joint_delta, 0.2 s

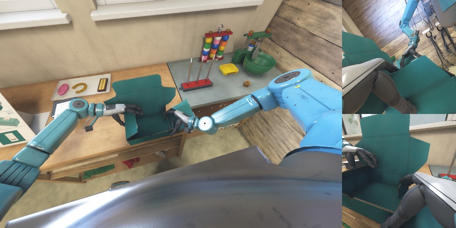R joints 70 45 -126 111 141 39 -14, 391 -83 55, 7 69 -72, 99 1 12, 96, tips 15 -16 121, 27 110 122, 0 113 122. L joints 42 32 -50 71 114 -64 -74, 449 95 92, -14 -47 -87, -14 88 -45, 96, tips 16 11 122, 22 -106 124, 4 -106 125. Torso joints 416. Base. Head -15 57. Camera 102 -18 609, 52 -14 -84, -27 -96 0

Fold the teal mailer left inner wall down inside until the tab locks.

R500497501491503484508500t500508502i494494502m504495501 L427505579503572493353491t500492502i500505501m500506500 B500500500
